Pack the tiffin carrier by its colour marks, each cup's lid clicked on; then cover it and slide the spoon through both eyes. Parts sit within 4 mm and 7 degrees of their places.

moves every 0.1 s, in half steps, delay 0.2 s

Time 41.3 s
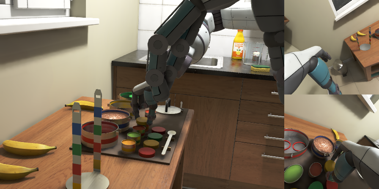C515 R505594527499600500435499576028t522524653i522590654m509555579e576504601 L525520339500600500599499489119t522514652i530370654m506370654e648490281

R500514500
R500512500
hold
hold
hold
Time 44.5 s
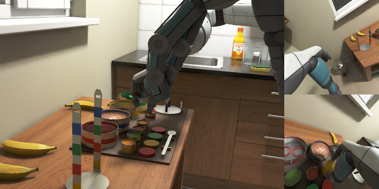C515 R505584527499600500435499576028t522524653i522590654m509555579e577499602 L525520339500600500599500489119t522514652i530370654m506370654e648490281

hold
R500504500
R502510499
R502524499
R502534499
R500540500
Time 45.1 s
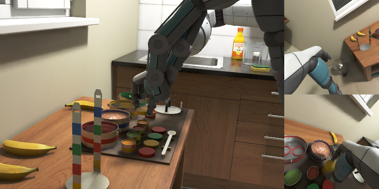C515 R505586527499600500435499576028t522524653i522590654m509555579e577500602 L525520339500600500599500489119t522514652i530370654m506370654e648490281

R500538500e494514495
R500530500e494508495
R500518500
R500512500
R502510499
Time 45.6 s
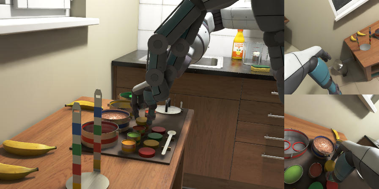C515 R505595527499600501435499576028t522524653i522590654m509555579e575504601 L525520339500600500599500489119t522514652i530370654m506370654e648490281

hold
R501510502
hold
hold
hold
